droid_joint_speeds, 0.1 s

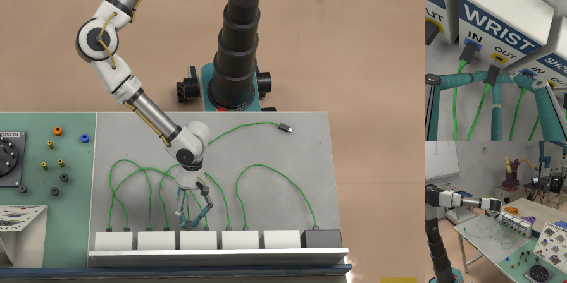R joints 74 42 -105 84 -141 51 -13, 675 -249 53, 57 -13 -81, -16 -99 5, 7, tips 0 -22 198, 5 2 200, -2 2 199. Torso joints 495. Base. Camera 1171 -298 1753, -40 8 -91, 11 99 4

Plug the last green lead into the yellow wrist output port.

[-0.01, -0.01, 0.03, -0.02, -0.01, 0.02, 0.07, 0.79, 0.000, 0.000, 0.000, 0.000, 0.000, 0.000, 0.000, 0.000, 0.000, 0.000, 0.000, 0.000, 0.00]
